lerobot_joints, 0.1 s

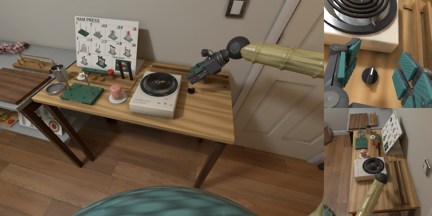R joints 106 64 72 110 114 45 -27, 754 -226 950, 30 61 -73, 90 -44 0, 64. Torso joints 552. Camera 130 -9 1400, 68 -6 -73, -9 -100 0
{"j1.pos": 106.3, "j2.pos": 64.4, "j3.pos": 72.3, "j4.pos": 110.4, "j5.pos": 113.8, "j6.pos": 45.2, "j7.pos": -27.2, "grip.pos": 57, "t1.pos": 551.9}

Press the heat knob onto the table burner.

{"j1.pos": 106.3, "j2.pos": 64.4, "j3.pos": 72.2, "j4.pos": 110.4, "j5.pos": 113.8, "j6.pos": 45.3, "j7.pos": -27.1, "grip.pos": 57, "t1.pos": 551.9}
